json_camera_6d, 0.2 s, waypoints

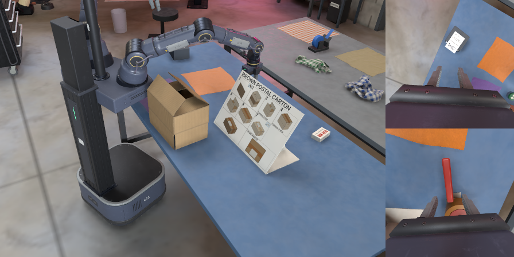R 311 -242 1937, -2 79 61, 80 -36 49, 60. L -222 -722 2129, 17 65 74, 75 40 -52, 40. Base. Camera 1083, 1 -79 -61
{"right": {"position": [0.311, -0.242, 1.937], "rotation": [-0.603, -0.494, 0.626, 0.797, -0.357, 0.487], "gripper": 0.060}, "left": {"position": [-0.222, -0.722, 2.129], "rotation": [0.641, -0.643, 0.419, 0.749, 0.405, -0.525], "gripper": 0.040}, "base": [0.000, 0.000, 0.000]}

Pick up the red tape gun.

{"right": {"position": [0.311, -0.224, 1.950], "rotation": [-0.610, -0.493, 0.620, 0.792, -0.365, 0.490], "gripper": 0.053}, "left": {"position": [-0.222, -0.722, 2.129], "rotation": [0.641, -0.643, 0.419, 0.749, 0.404, -0.525], "gripper": 0.040}, "base": [0.000, 0.000, 0.000]}
